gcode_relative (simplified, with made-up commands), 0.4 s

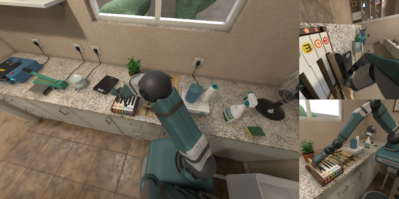R 470 522 100, 62 5 -78, -2 100 5, 0, tips 16 38 124, 16 59 125, 7 45 63. Base. Head 10 56. Camera 10 186 757, 55 10 -83, 17 -98 0

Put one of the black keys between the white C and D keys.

G91 G1 X0.5 Y0.7 Z-2.5 A-0.3 B1.6 C-0.9 S0.0
M100 (index) 0.6 -1.2 -0.7
